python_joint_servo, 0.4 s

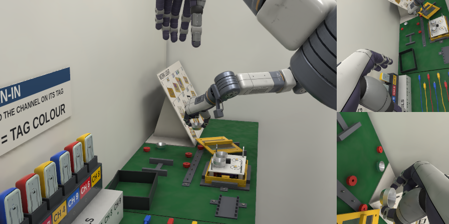R joints 18 52 -39 113 2 -81 32, 508 -378 123, 2 -58 -82, 100 3 1, 21, tips 15 22 124, 14 72 126, 6 45 64, -10 42 57, -22 41 52. L joints 76 68 -41 111 112 -91 -17, 440 270 479, 0 0 -100, -42 91 0, 96, tips 15 12 123, 21 -106 124, 4 -106 125, -13 -107 122, -28 -104 102. Torso joints 762. Base. Camera 307 1038 538, 20 -95 -25, -98 -22 2
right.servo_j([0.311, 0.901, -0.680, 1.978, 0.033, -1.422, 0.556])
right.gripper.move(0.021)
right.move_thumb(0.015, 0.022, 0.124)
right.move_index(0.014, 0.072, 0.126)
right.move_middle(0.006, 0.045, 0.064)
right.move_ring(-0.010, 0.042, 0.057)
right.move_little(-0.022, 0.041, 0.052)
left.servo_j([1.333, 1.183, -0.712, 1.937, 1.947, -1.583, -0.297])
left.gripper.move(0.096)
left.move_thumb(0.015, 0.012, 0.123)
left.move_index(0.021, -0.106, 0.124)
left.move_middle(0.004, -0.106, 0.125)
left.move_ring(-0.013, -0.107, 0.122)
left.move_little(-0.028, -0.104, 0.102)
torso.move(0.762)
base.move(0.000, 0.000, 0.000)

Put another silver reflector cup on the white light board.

right.servo_j([0.168, 0.961, -0.779, 2.266, -0.069, -1.370, 0.511])
right.gripper.move(0.006)
right.move_thumb(0.015, 0.029, 0.123)
right.move_index(0.015, 0.065, 0.125)
